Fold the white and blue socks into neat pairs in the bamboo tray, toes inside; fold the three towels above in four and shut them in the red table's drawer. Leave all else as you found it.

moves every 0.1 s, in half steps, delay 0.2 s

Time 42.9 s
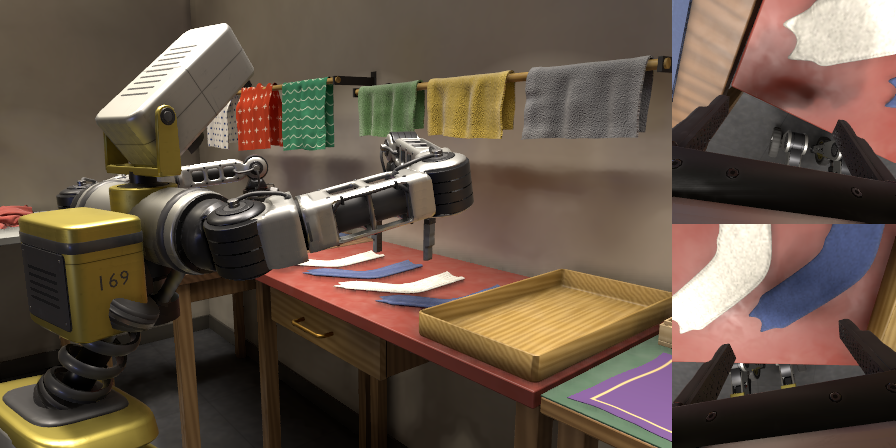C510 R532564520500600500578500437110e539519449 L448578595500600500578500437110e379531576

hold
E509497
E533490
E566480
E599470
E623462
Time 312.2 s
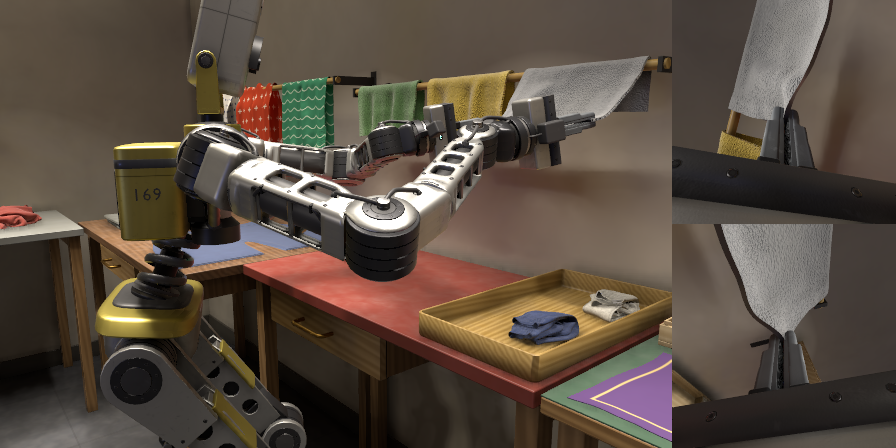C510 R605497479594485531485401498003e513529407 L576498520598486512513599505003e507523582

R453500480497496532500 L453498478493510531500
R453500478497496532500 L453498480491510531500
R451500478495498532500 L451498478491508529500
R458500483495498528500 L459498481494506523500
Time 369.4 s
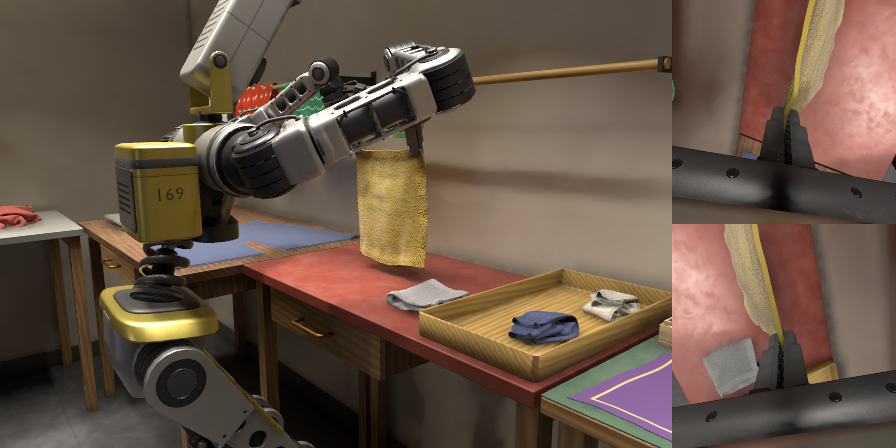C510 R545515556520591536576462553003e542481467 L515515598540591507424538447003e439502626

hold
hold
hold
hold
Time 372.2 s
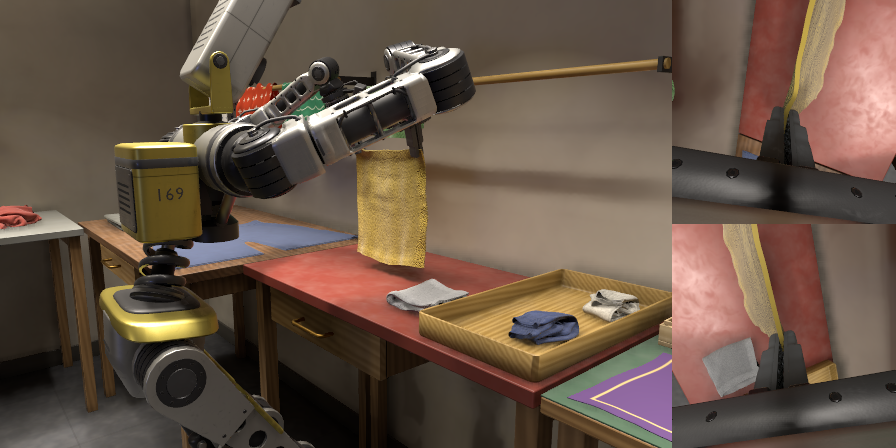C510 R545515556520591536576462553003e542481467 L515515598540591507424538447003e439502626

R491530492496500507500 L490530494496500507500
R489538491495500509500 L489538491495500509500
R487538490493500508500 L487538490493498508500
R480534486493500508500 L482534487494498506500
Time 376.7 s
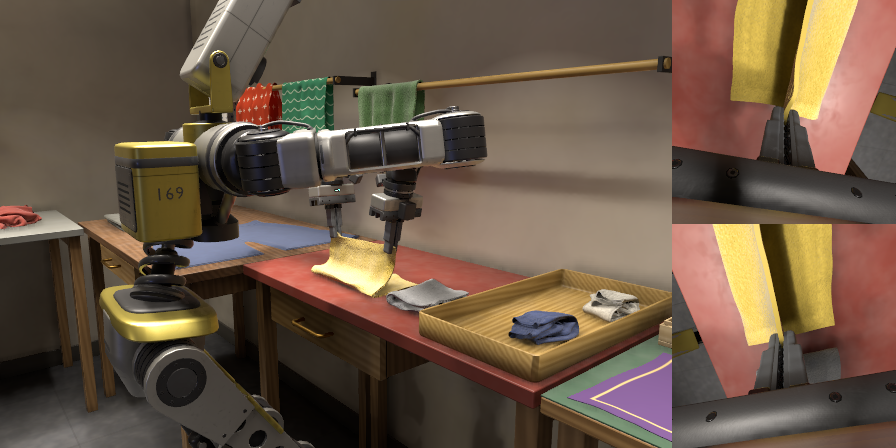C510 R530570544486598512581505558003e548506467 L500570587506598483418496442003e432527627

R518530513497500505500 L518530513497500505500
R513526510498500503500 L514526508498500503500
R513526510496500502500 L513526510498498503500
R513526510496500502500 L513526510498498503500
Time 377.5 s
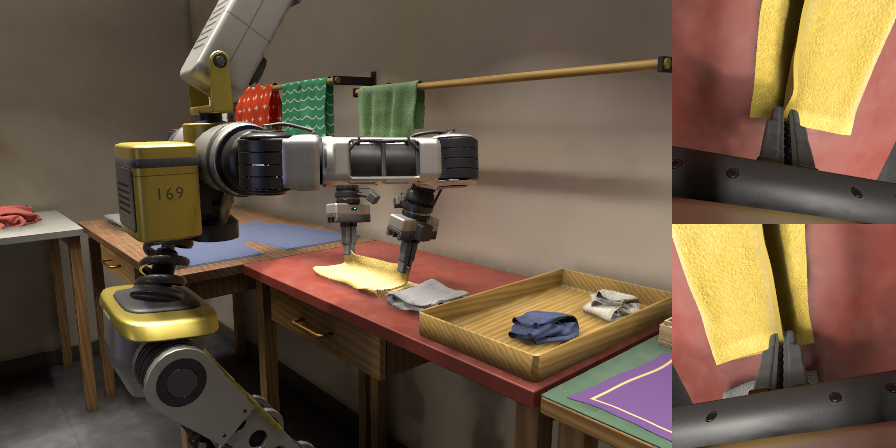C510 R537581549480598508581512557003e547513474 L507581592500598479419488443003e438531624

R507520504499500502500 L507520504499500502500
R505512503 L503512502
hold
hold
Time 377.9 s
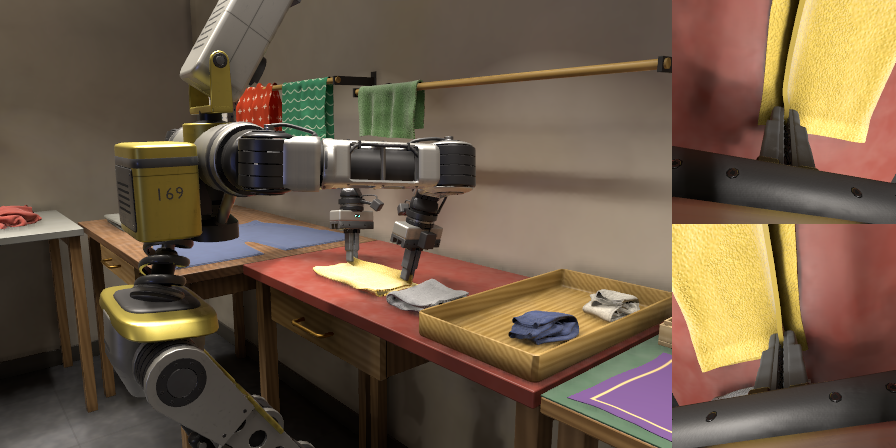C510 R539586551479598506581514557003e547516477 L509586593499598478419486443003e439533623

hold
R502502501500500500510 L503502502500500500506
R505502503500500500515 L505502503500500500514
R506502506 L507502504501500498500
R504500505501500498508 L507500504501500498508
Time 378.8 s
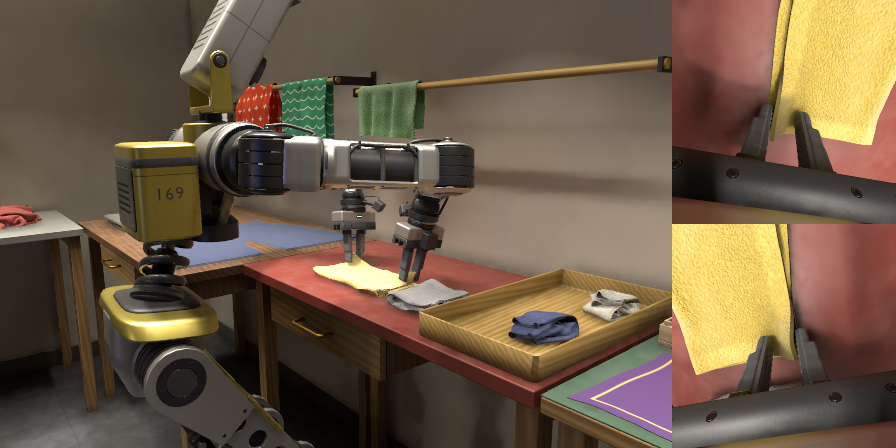C510 R540586552480598507581513557026e546516478 L510586594500598479419488443025e440533623

R515500511501500498500 L515502511502500497500
R516494509502500497500 L515498511
R509474508506500494500 L509476505504500493500
R505454503508500491500 L503454502506500490500
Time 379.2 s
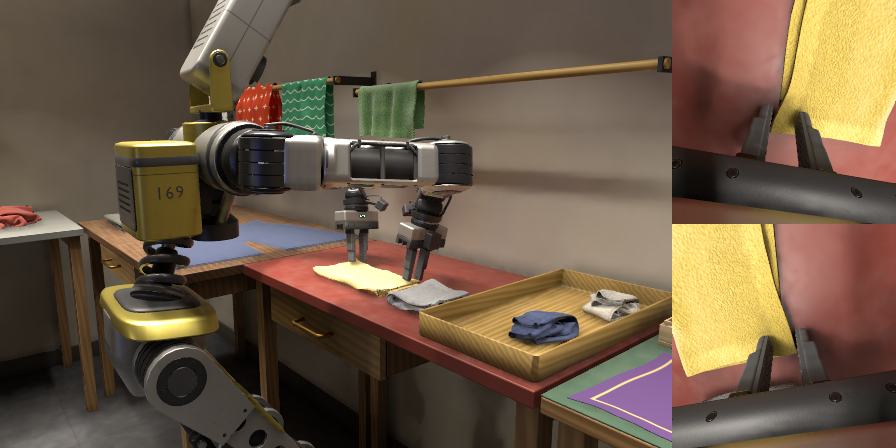C510 R543586554481598508581511557026e546516480 L513586596502598480419489443025e442533622

R500464500 L500462500
R498488499 L500486500
R500500500500500500500
hold
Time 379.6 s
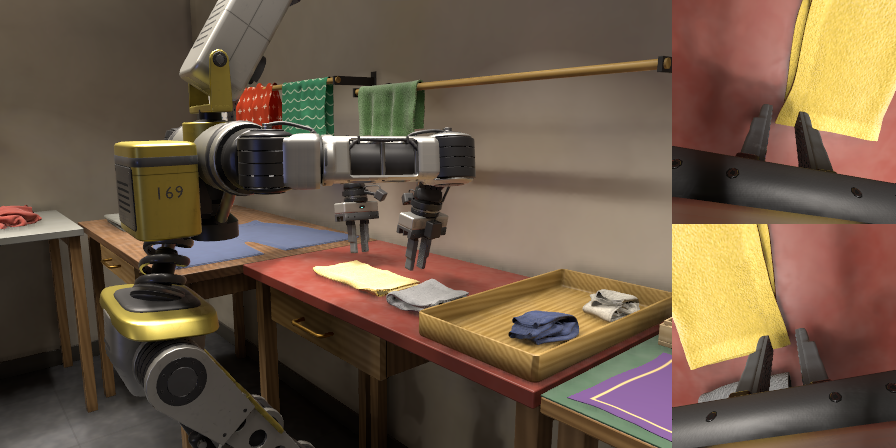C510 R544579554486598511581505558026e547512477 L514579597506598483419495442025e440530623

R495498501500502500503 L500498500500502500503
R475494507503516499500 L500494504503516499500
R452488512504530498500 L501488507504530498500
R439486514505536496500 L500486509503536495500e501482505
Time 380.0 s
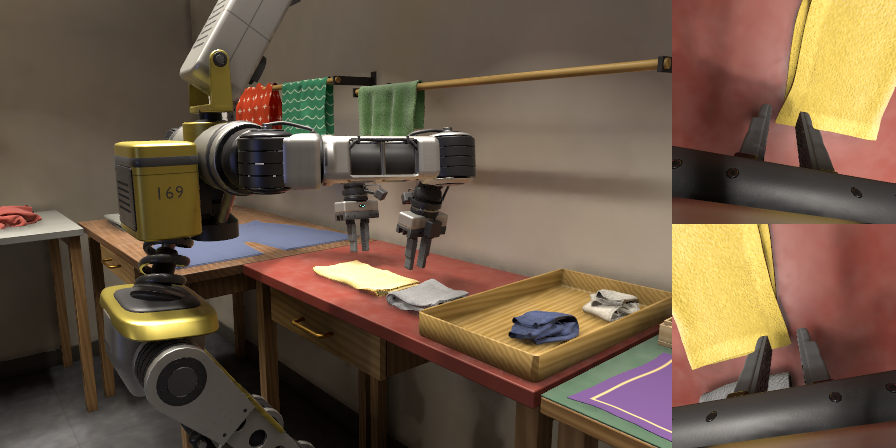C510 R543579554486598512583505556029e547512477 L514579597506598483417495444028e441530623

R438488515505538496500e498478508 L501486510503538495500e502484504
R438486515505538496500e496472516 L500486512504538498500
R438484515505538499504 L502486508502538497504
R439486514505538499500 L501486510503536495500
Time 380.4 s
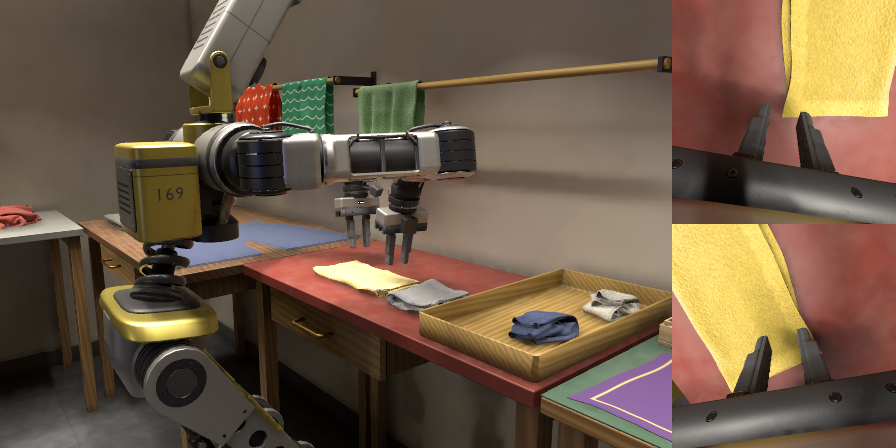C510 R530576557493598518595500533029e546507478 L514576599504599484405499468028e442527624

R439486514505538496500 L501486510505536496500
R437488513505538496500 L501486510505536496500
R441488515504538498500 L501488507502538497500
R454494520504536498500 L498494503500536496500
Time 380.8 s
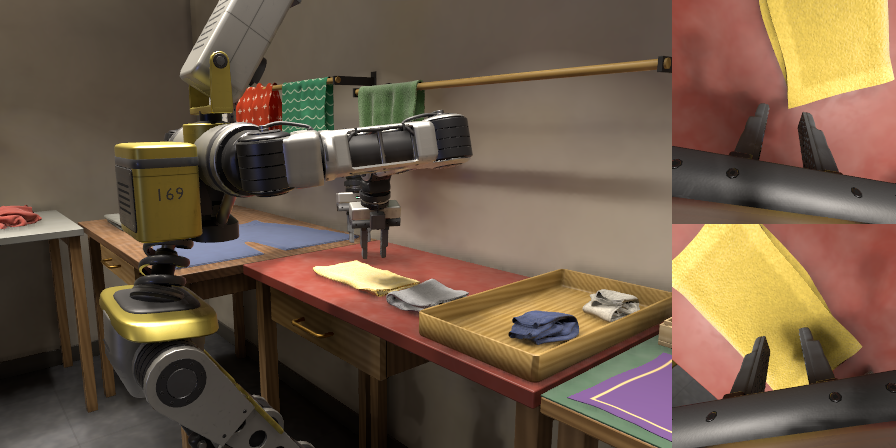C510 R517573560502597523600497505033e544504485 L514573601503599485400502495032e442526624

R465502526502534497503 L495504497500534496503
R471506527500534496500 L492508493500532496500
R472508528500534496500 L492508493500532496504
R472508528500534496500e468494556 L495506493500532496500
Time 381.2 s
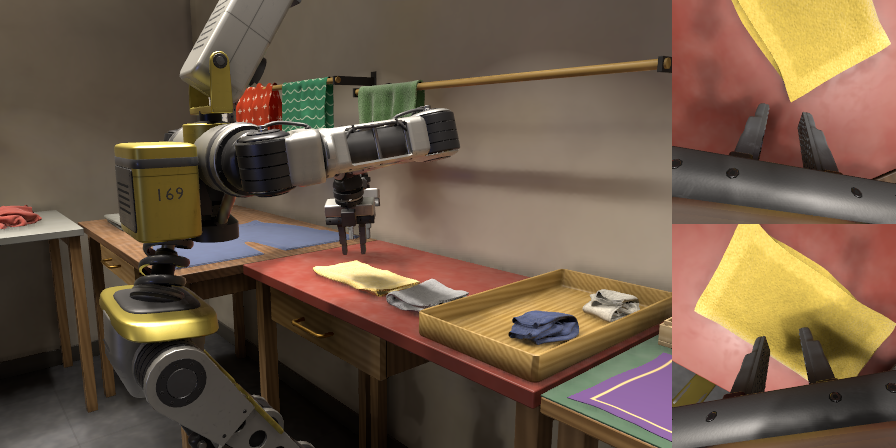C510 R508573565510597523598494479036e540503495 L514573601502599485402505521036e442526624

R471508527499532497500e468498553 L495506493500534496500
R471506527500532496500 L493506492500534496500
R472506525500534496503 L492508493500532496500
R472506525500534496500 L492508493499532495500
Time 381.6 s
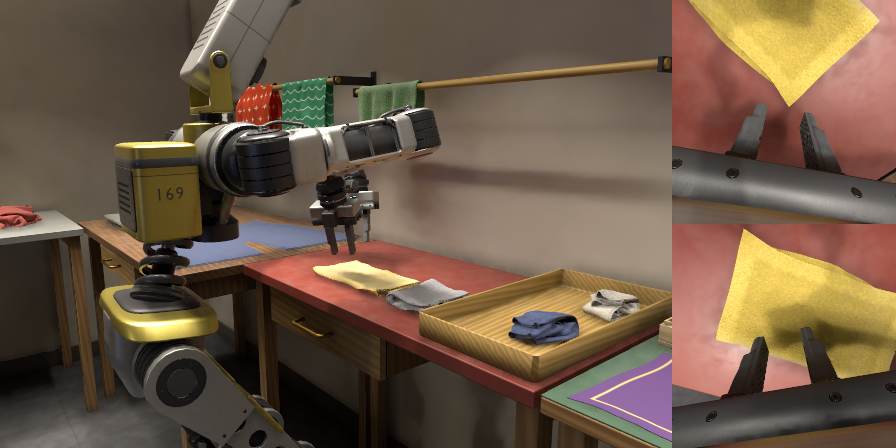C510 R502574571519596519589491456036e533503507 L512574599502599485411509545036e441526624

R471506527500532496500 L493506492499534495503
R471506527500532496500 L495506493500534496500e496496502
R471506527500532496500 L494506494500532496500
R471506527500532496500 L492506493500532496500
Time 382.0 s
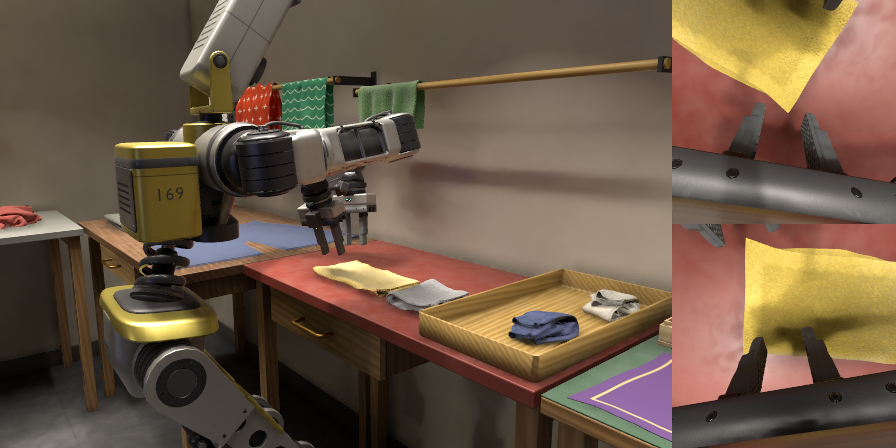C510 R495576577526596513575488435039e525505517 L511576598502599484425512565039e440527624

R473506524500530496500 L492506493499530497500
R482504515499520497500 L496504495499520497500
hold
R500500500
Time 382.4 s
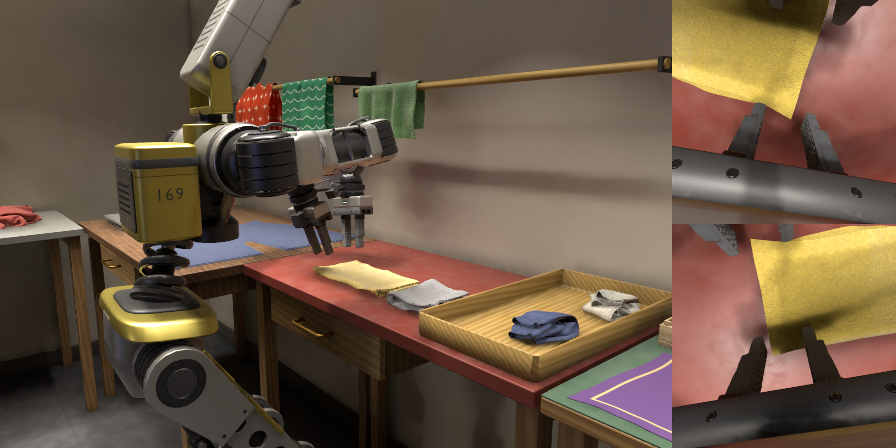C510 R490577582531595506558486420039e516507524 L509577596501599484442514580039e439527625

hold
hold
hold
R500514500497500498500 L500516500497500498500
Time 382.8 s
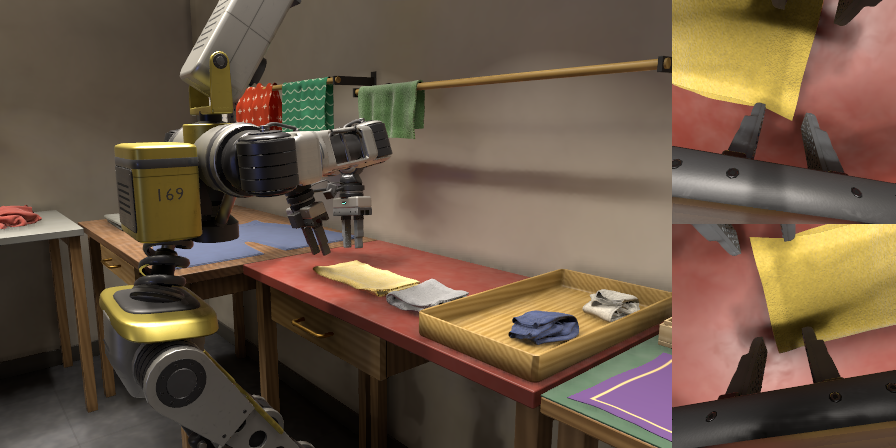C510 R489577582532595506557486419039e516507524 L509577596501599484443514581039e439527625

R500528500494500494500e481506512 L498530499493500496497
R499534502492500493500e478514515 L497536501491500495500
R499532502493500496500e484526512 L497534501494500494500
R499528502e493534505 L499528502e490506501
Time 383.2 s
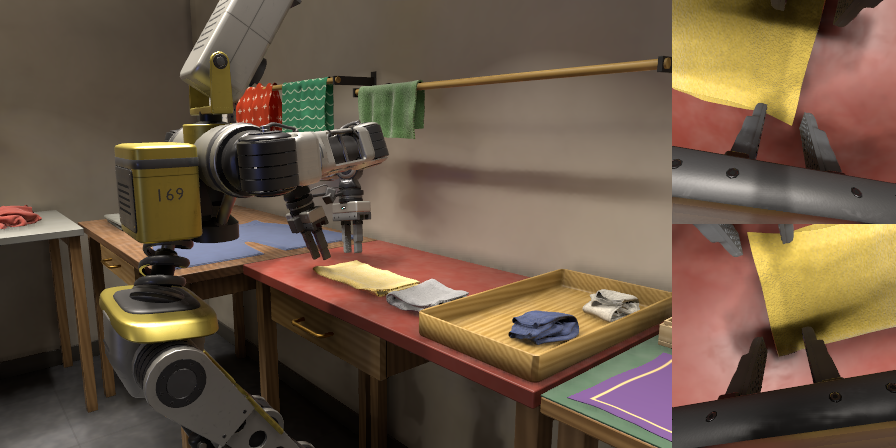C510 R489582582535594502557481420039e513509526 L509582596503598479443519580036e437530625

R500520500e500528500 L498522499498500499500e496506500
R500516500 L500514500e499510497
R500514500501500498492 L500516500500500500494e499510497
R501510498 L504510498
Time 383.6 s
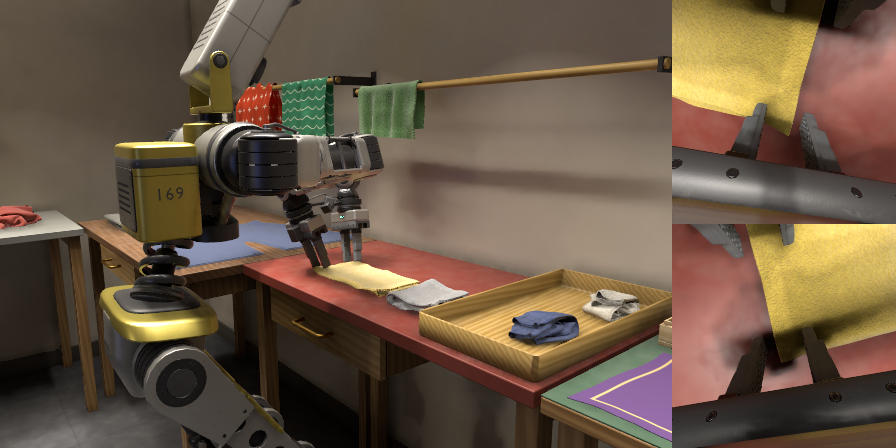C510 R489586582535594501557479420039e512515527 L509587596505597478444521580036e436532625

R503506495500500500488 L503504495500500500493
R504504493 L504504493
R507504492500500500493 L504502493500500500494
R507504492 L507504492
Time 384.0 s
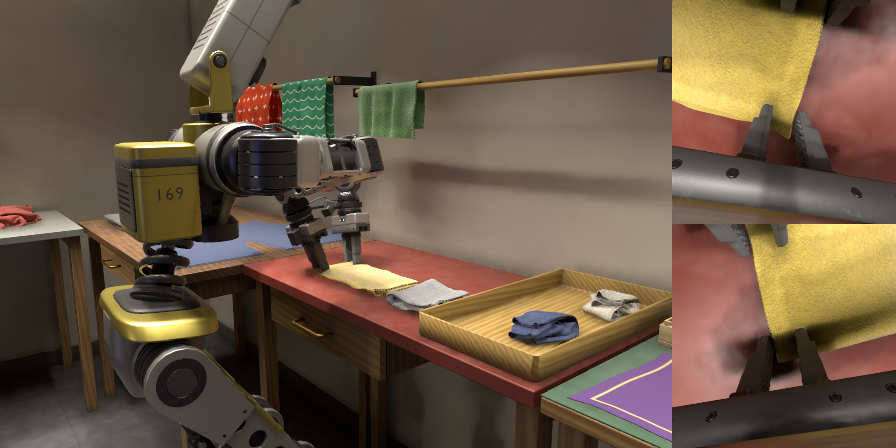C510 R489588582535593501556480420025e512515527 L509588596505597478444521580025e436532624

R507502492498500499493 L506504494500500500493
R506502494 L504502493
R504504493499500502495 L504502493500500500495
R504502493 L504502493
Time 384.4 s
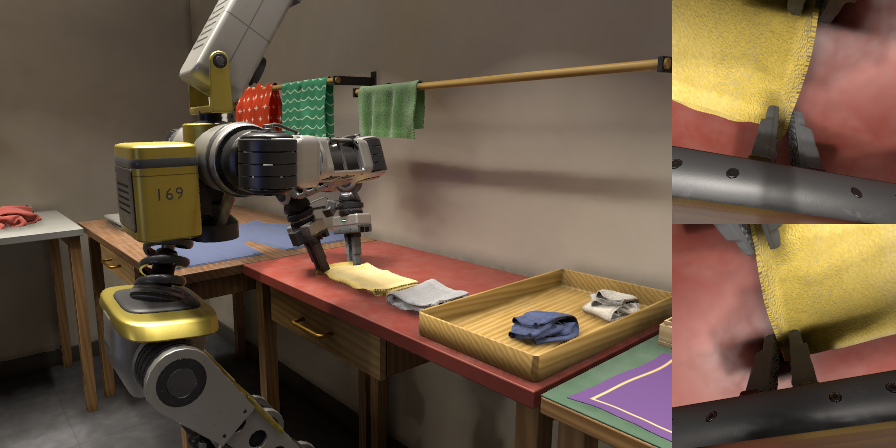C510 R491588580536593501556479420013e513515526 L510588594505597478444521580013e437533624

R504502493 L506502494
hold
hold
hold
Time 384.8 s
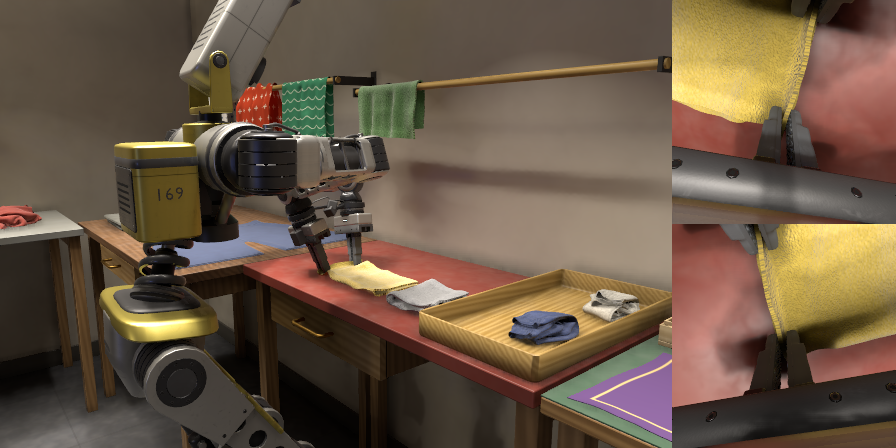C510 R491587579535594501556479420008e515515525 L511588593505597478444521580007e438533623

R501504498
hold
hold
L500504500
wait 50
R499492497 L501490498
R500480496 L502478497
R502474497500500500500 L504472498500500500495
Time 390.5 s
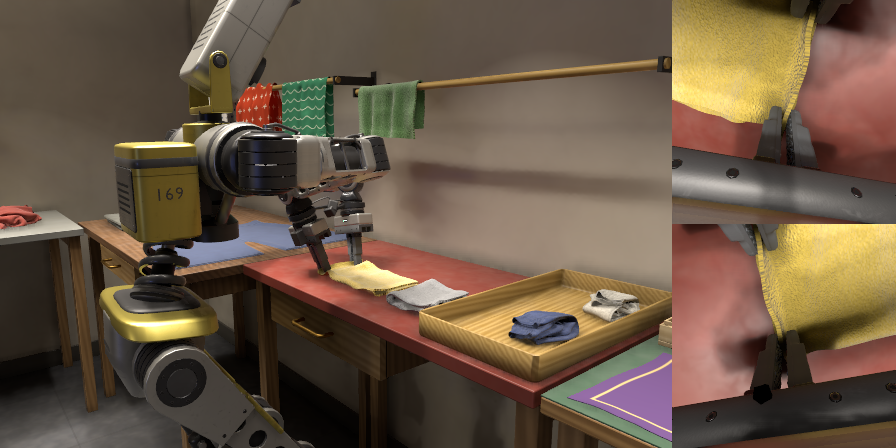C510 R492587579535594501556479420007e515514525 L511587593505597478444521580007e439532623

R505472496500500500495 L505470496
R507468492502500501500 L507466492502500501500
R510464487503500502500 L508464486503500502500
R509462484503500502500 L511462485502500504500
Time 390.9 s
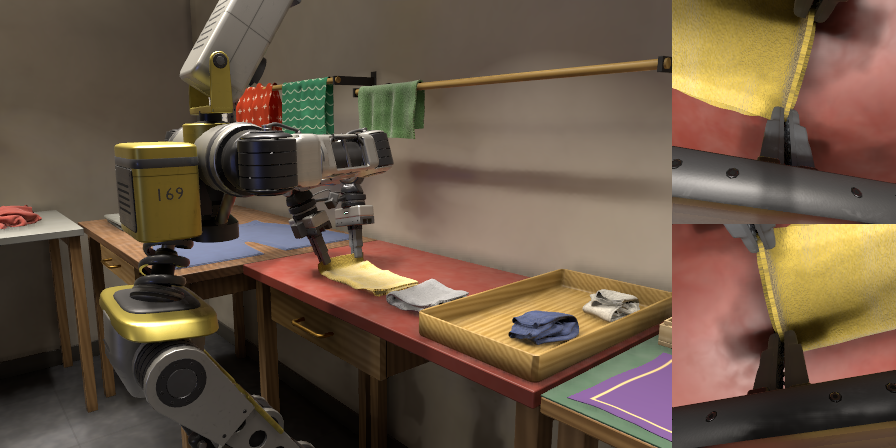C510 R492581578535594501557480420004e517511523 L512581592505598479444520580003e440530624

R512464484503500502500 L512464484502500504500
R514468483503500502500 L513468482505500503500
R515472478504500505500 L515470478505500503500
R516472477504500505500 L517472478505500503500
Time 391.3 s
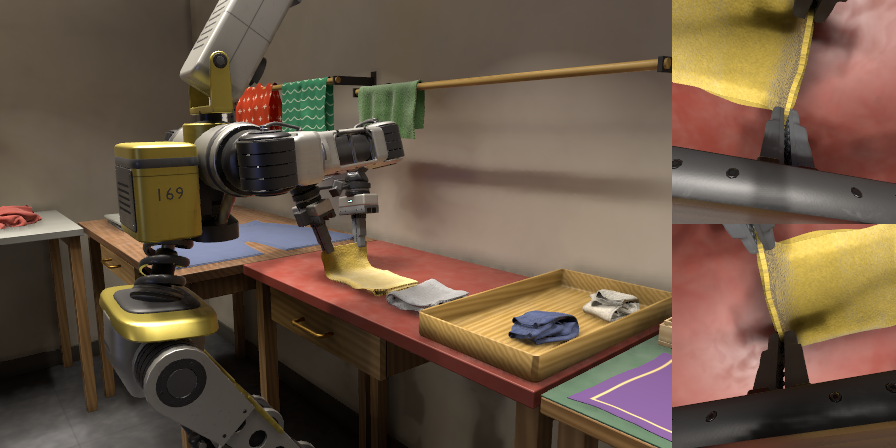C510 R495573575534594504557483419004e523507519 L514573588503598481443517581003e445527622

R516472477504500505500 L517472478505500503500
R516472477505500503500e523476472 L516472477507500504500
R517474478505500503500 L516474477504500505500
R519478474505500503500 L520478472504500505500
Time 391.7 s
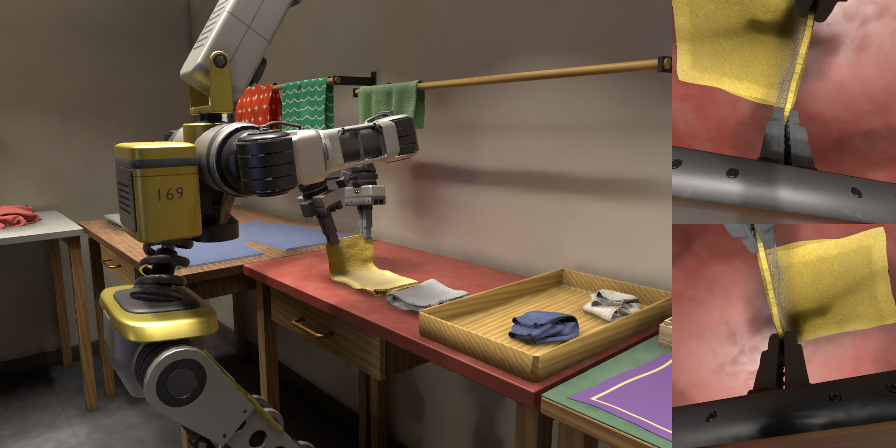C510 R498567569531595508557488419004e529503512 L518567583500599485443512581003e452523619

R522484469504500505500 L522484469505500503500
R524486466504500505500 L524486466507500504500
R524488466504500505500 L524486466507498504500
R524486466505500503500 L524486466505500503500
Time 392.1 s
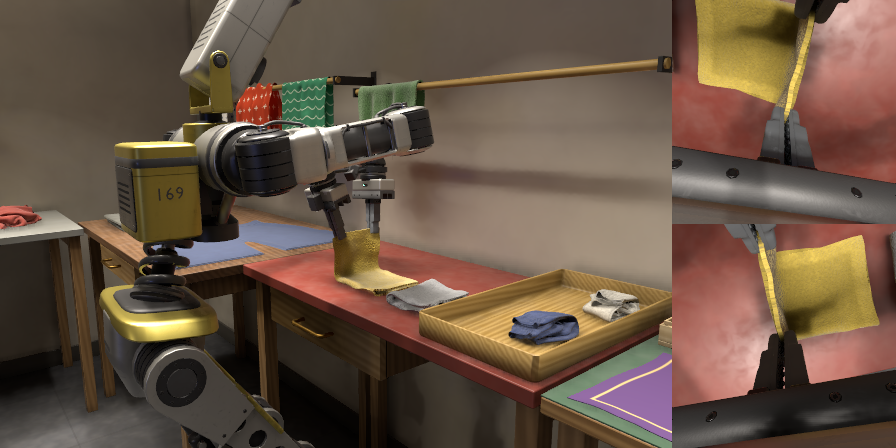C510 R503563563528595511558493419004e535500503 L522563577497599489443508581003e460521614

R522488469503500502500 L522488469505500503500e532482472
R514492480 L514492480
R504498493502500501500
R500500500
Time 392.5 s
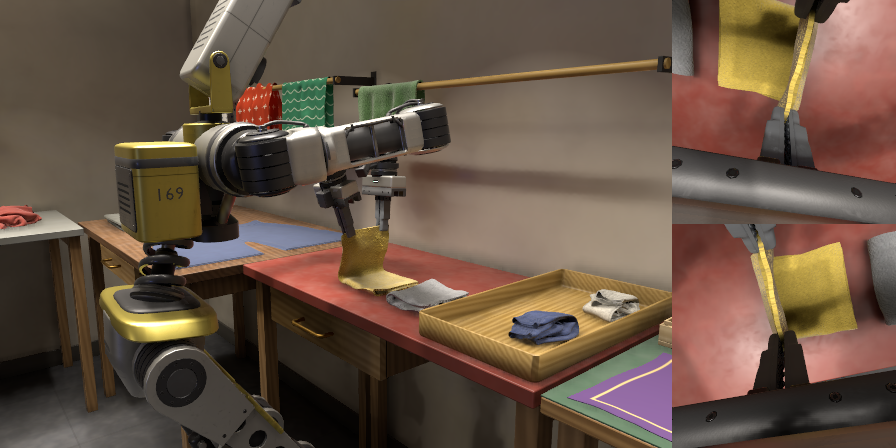C510 R507560557526595514558496418004e540500495 L527560571495600492442503581003e467517608

hold
hold
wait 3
R511508485502500504500 L511510485503500502500
R521518471506500506500 L521518471506500506500
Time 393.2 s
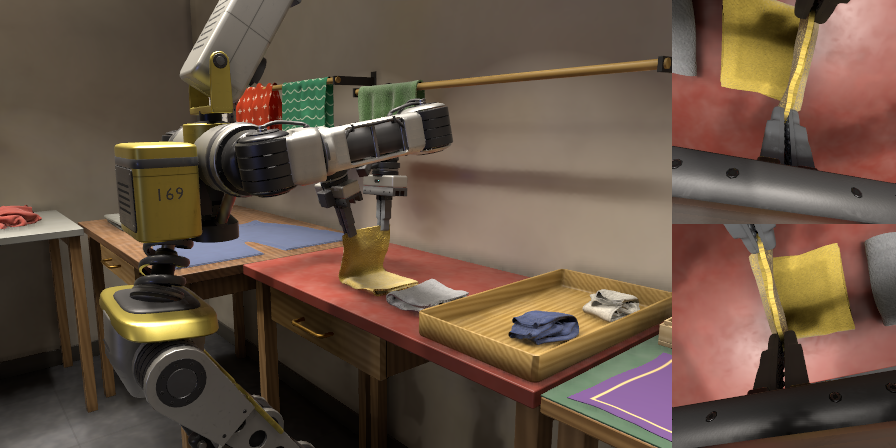C510 R507560557526595514558496418004e540500495 L527560571495600492442504581003e467518608

R526522462508500507500 L529522461508500507500
R525522464509500505500 L527522465509500505500
R524528465509500505500 L523528467509500505500
R523536467508500507500 L522534469509500505500
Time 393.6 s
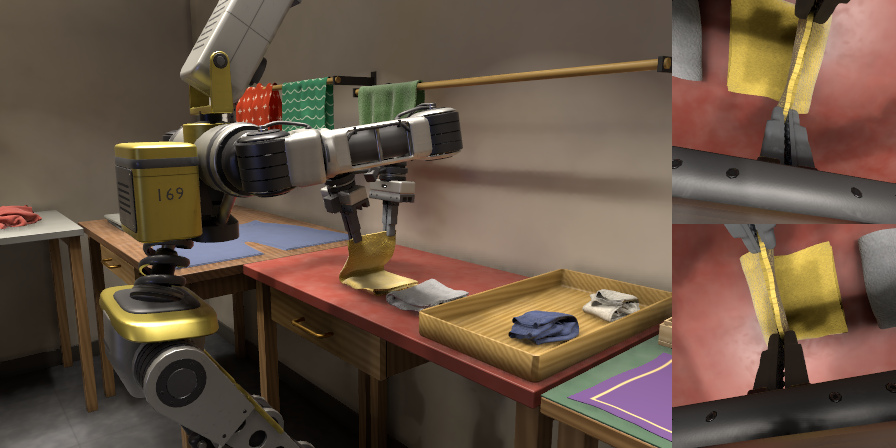C510 R512564551523596518558502418004e545503484 L531564565491600496442498581003e474518600

R522540469508500507500e511522444 L522538469509500505500
R520540472507500504500 L520540470507500504500
R516536477507500504500 L516538477507500504500
R512532484504500505500 L512532484
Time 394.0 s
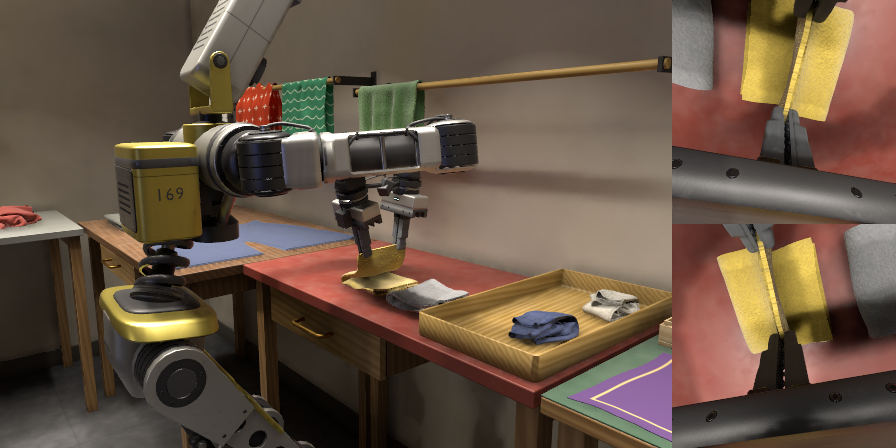C510 R516572544519595524558509419004e547508472 L536571558487599502442491581003e480521589

R510530487504500505500 L510530487503500502500
R509532489 L510532487503500502500
R509532489 L509532489
R505528491502500501500 L505528491
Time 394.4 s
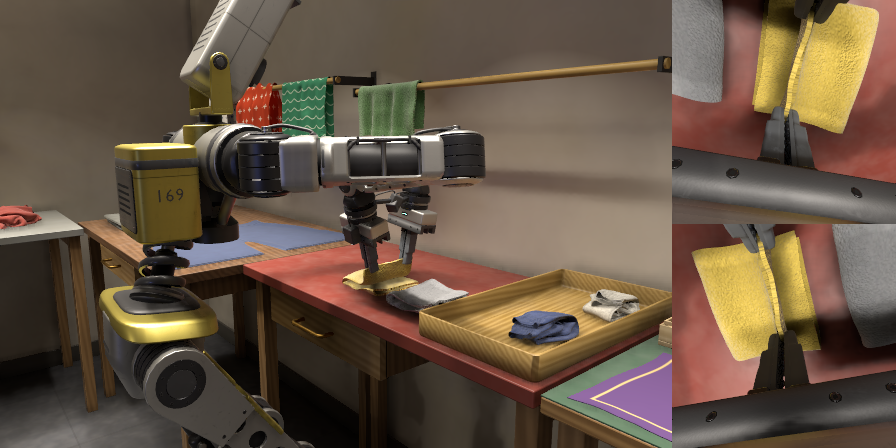C510 R519579540516595527557513419004e548513465 L539579554485599505442487581003e482523583

R503516495 L502518497
hold
R500502500
hold
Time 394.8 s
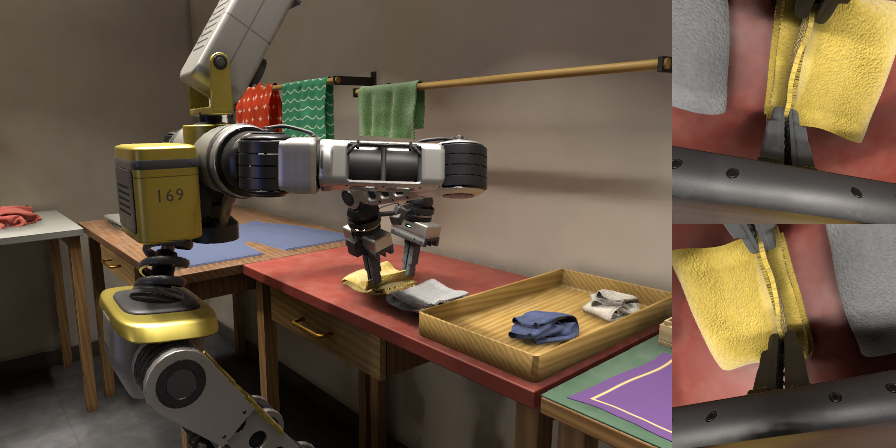C510 R520583539516595528557514419004e548515463 L540583553485599506442487581003e483525581

hold
R501502498500500500510 L503500499500500500510
R502504497498500499514 L505500496500500500515
R503504495 L504502493
R505500496499500497508 L503502495498500499508
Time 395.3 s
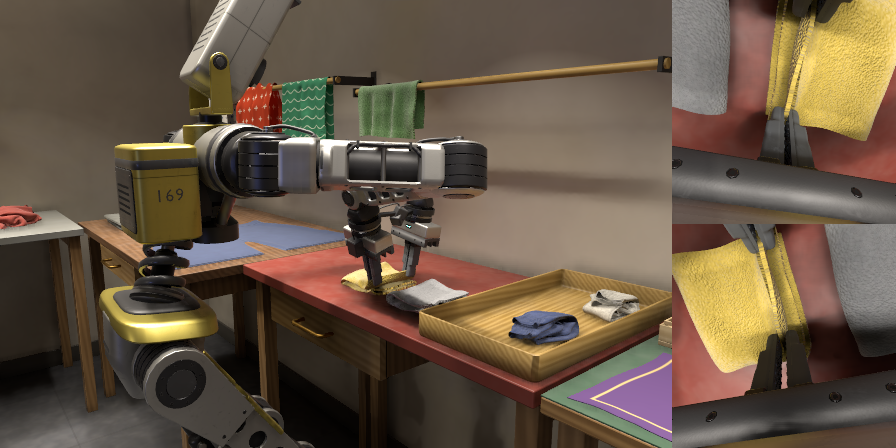C510 R520584538516595527557513419018e548516463 L540584552485599506442487581018e483525580

R505500496 L503502495
R506500494 L503500495
R505500491498500499500 L505500491498500499500e501494494
R507500488 L509500489e501492489
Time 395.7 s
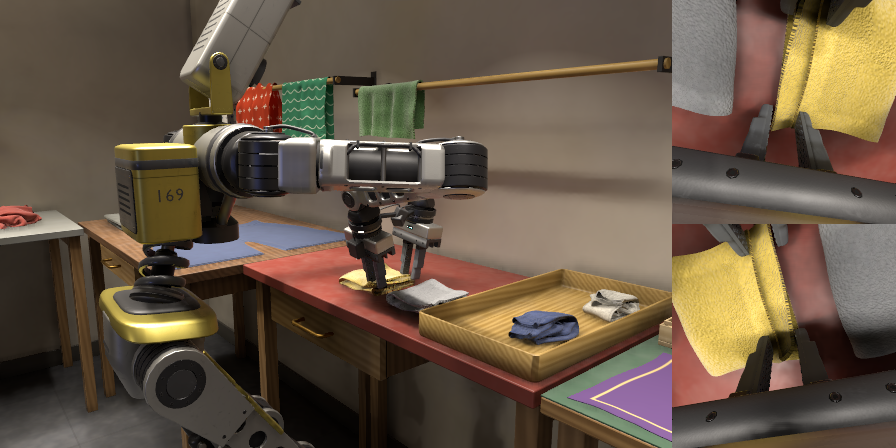C510 R521584537517595527557512419026e548516462 L541584551485599505442488581026e483525579

R510502487498500499500 L510500487499500497500
R510496487497500498500 L510496487498500496500
R504468493493500496500 L506468494494500494500
R499442502491498492503 L498442503491498492503
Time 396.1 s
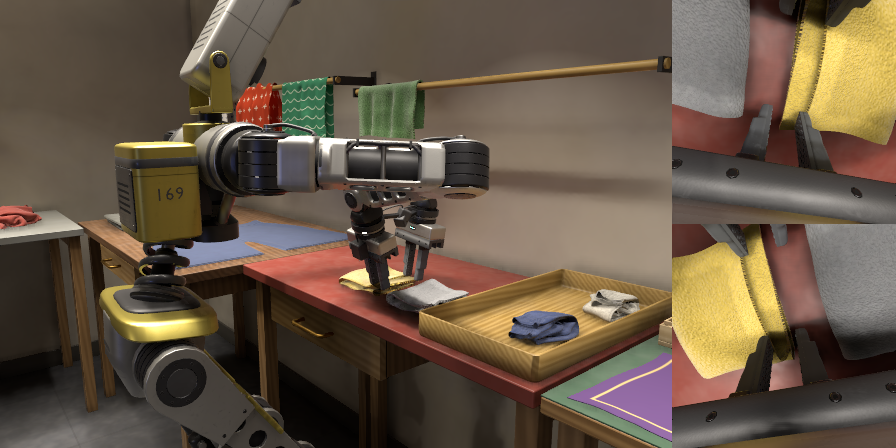C510 R523584535518595525558510419026e548515460 L542584549487599503442490581026e484524577

R496444507489486491500e501456523 L488444521489486491500
R495460509490472490507e497460526 L479462536489474491505
R497470510490466490500 L474472545490466490500
R496472511490466490503 L472472544490464490503
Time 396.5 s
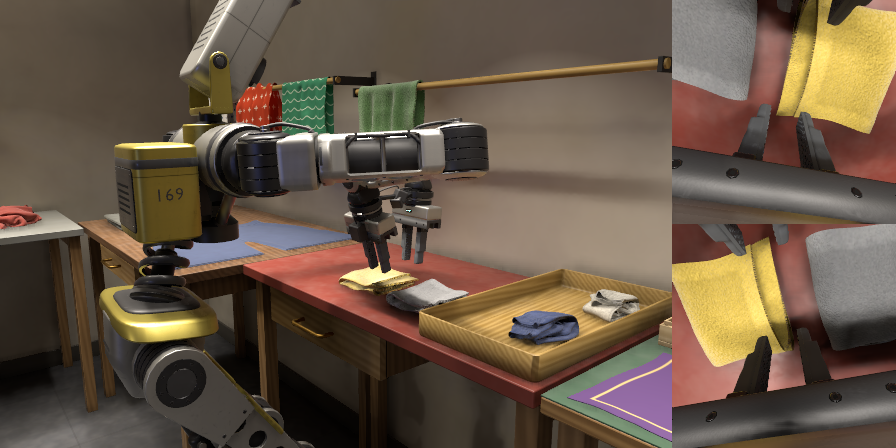C510 R522573535522595520566501425033e548507464 L540573553494600495434499575032e480522589

R496472511490466490500 L473472547490466490500
R494472510491466488503 L476470546490466490503
R494472510491466488500 L474472545490466490500
R494472510490466490503 L474472545492466491503
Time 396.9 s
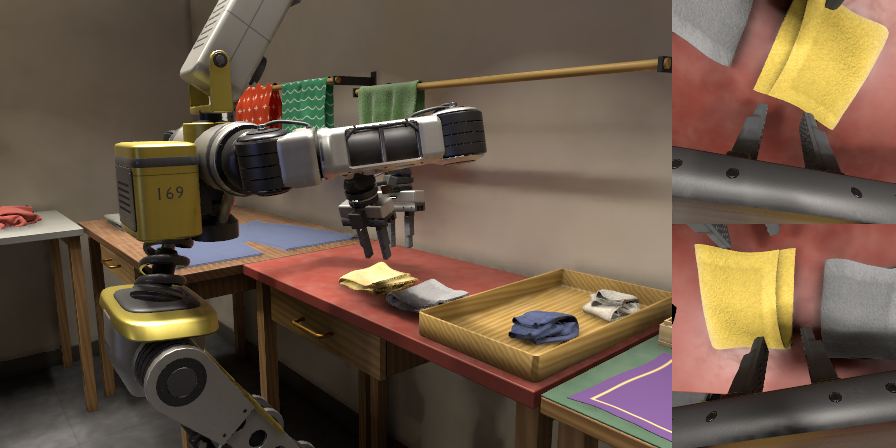C510 R522567538525595520582490444039e547501468 L535567562505599488417511555038e470522604

R496470511490466490500 L475472548490466490500e448494551
R496470511490466490503 L475472548490466490504
R496470511490466490500 L473470547489466491500
R495474509492468491500 L475472543491468492500
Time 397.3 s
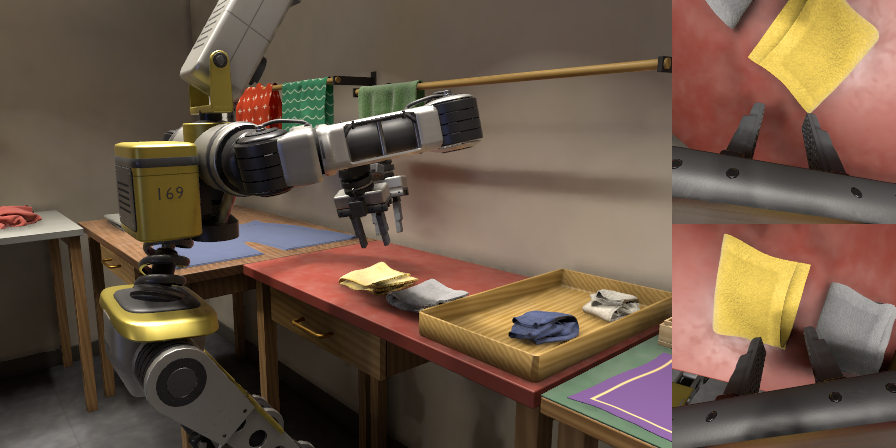C510 R520561540527594519593480468045e546496471 L529561572516597483407521532045e458522615

R497484505495480493500 L487484527494480494500
R499494502 L497494510
L500500500
hold
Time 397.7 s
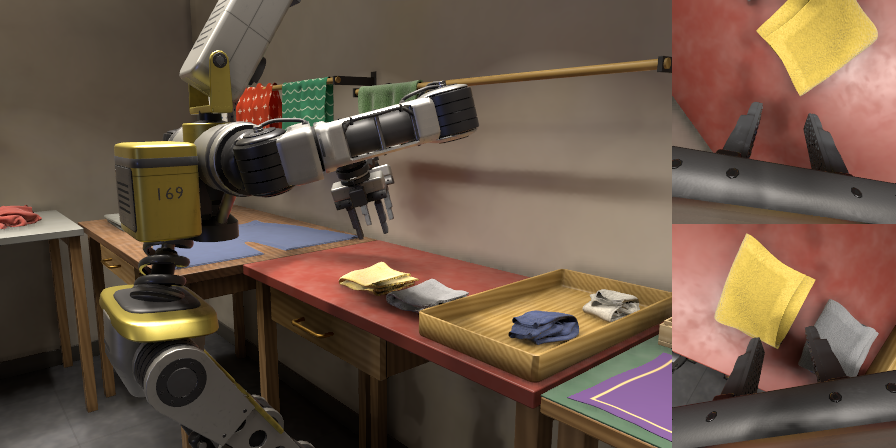C510 R520557541529594520595474484045e545494473 L526557578523595482405526516045e451522620

hold
B500500507
B500500520
L499500502 B500500535
R499500502500498500500 B500500547
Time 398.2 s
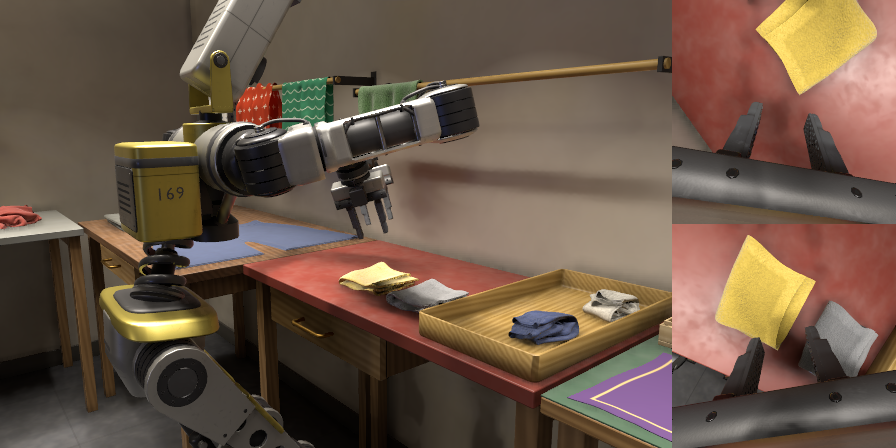C510 R519557543529594520595474486045e546494476 L524557580523596483404526514045e448522620

R499500502 L499500502 B500500558
L499500502 B500500566
R499500502 B500500572
B500500575
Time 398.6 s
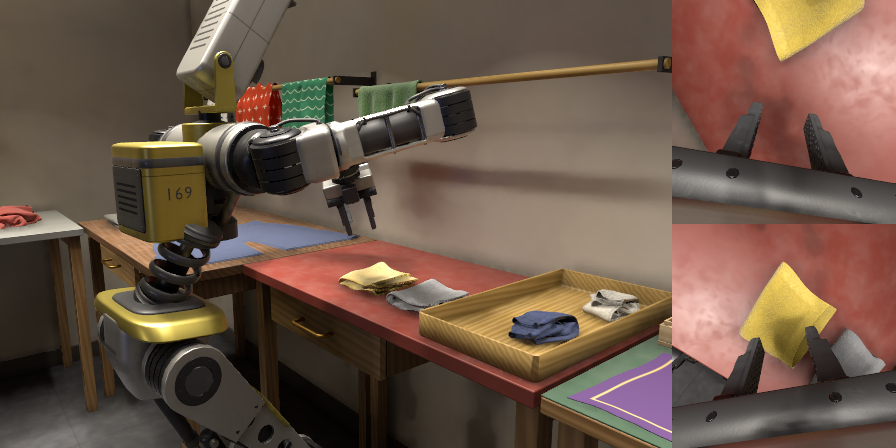C510 R511557557525594525596474502045e549494495 L510557595526596487403526498045e428522621

B500500574
B500500570
B500500564
B500500556
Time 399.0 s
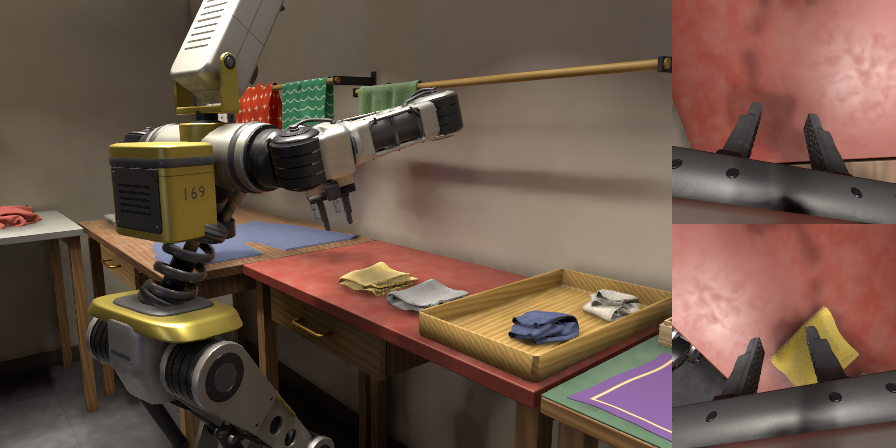C510 R497557573519594530594474523045e548494520 L488557609528596492406526477045e403522618

B500500544
R502500499 B500500531
L502500499 B500500517
R502500499 L503500498
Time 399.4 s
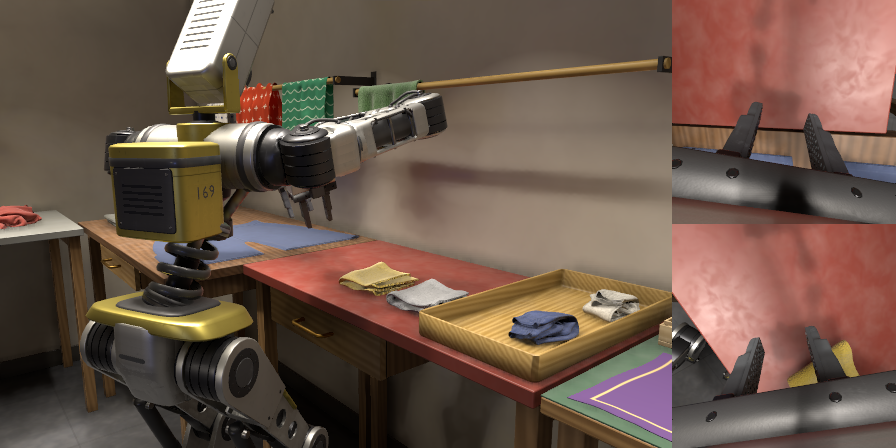C510 R487557581515594532590474535045e545494534 L474557616529596496410526465045e389522613

R502500499
hold
hold
hold
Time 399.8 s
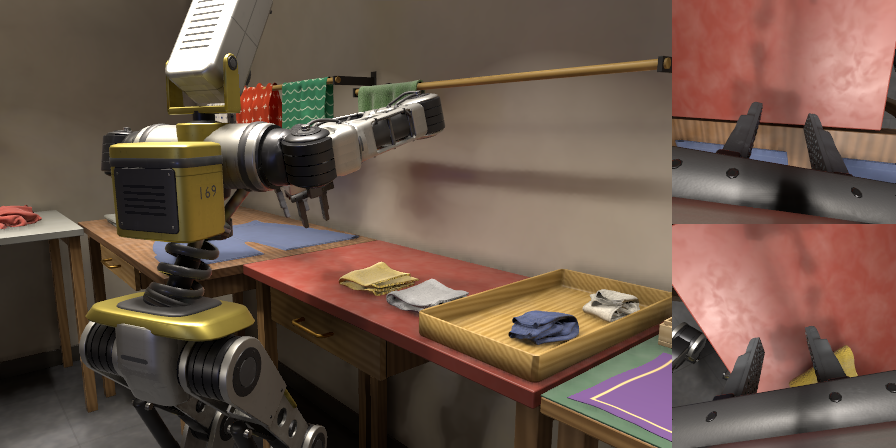C510 R486557581514594532589474537045e544494537 L472557616529596497411526464045e387522612

R523492505508492489500 L509492504508492489500
R546484514513484477503 L519484506515484478500
R556478515515482474500 L523480505518480474500
R556480515517480473500 L523480508517478473503
R555480518517480473500 L521480509517478473500
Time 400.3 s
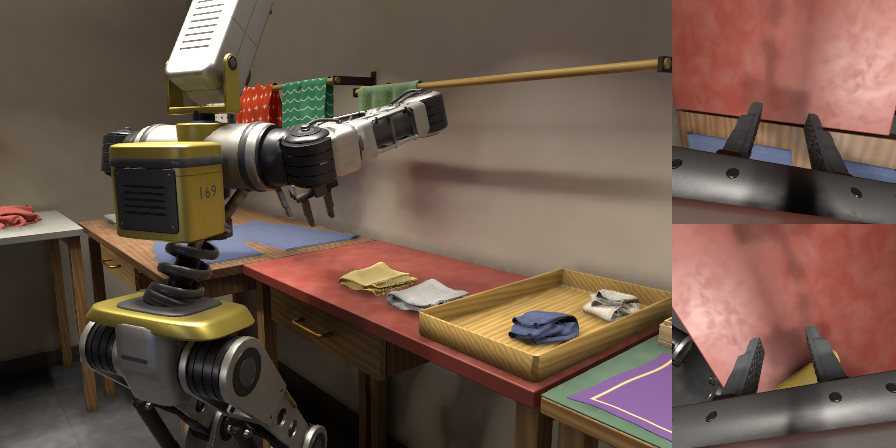C510 R493555583521590539583462541048e547492533 L475555617539592506417538459045e384523612

R554478516517482473500 L520480507518480474500
R554478516517482473500 L521478509518480474500
R554478516517480473500 L523478508518480474500
R554478516515480474500 L520478507517480473500
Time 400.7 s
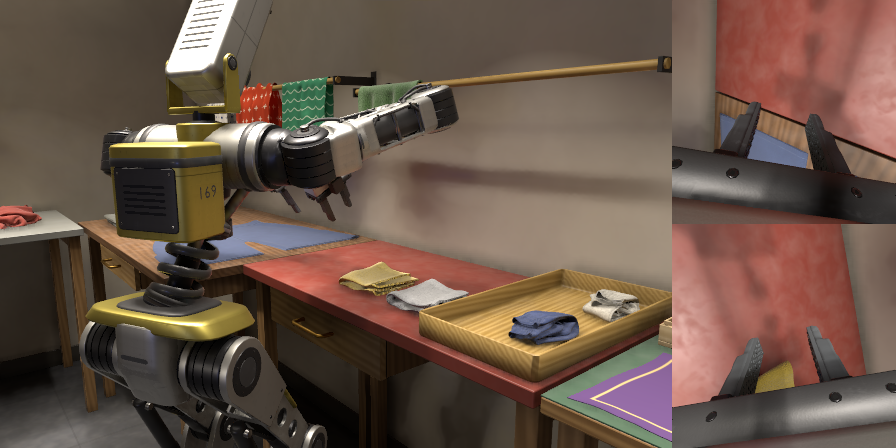C510 R504550587531578554567442546048e551490526 L479550619553581525433558454048e381525611

R554478516515482474503e521498455 L520478507517480473500
R552478517517482473500e519500456 L518478508518480474500
R550478516518482474500 L520478507518482474503
R538478511521490475500 L519476510522486477500
